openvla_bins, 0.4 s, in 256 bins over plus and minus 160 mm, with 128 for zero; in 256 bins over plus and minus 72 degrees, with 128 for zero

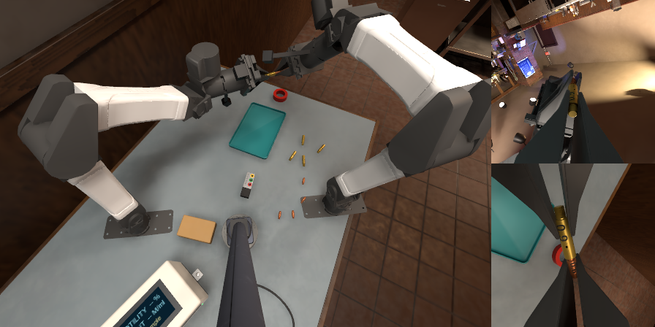R 94 -267 594, -34 -9 94, -31 -93 -20, 6. L 57 -253 586, 91 -35 23, -34 -94 -9, 9. Camera 626, 0 -47 -88

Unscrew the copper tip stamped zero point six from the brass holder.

127 127 126 152 119 134 0 127 128 126 47 159 110 0
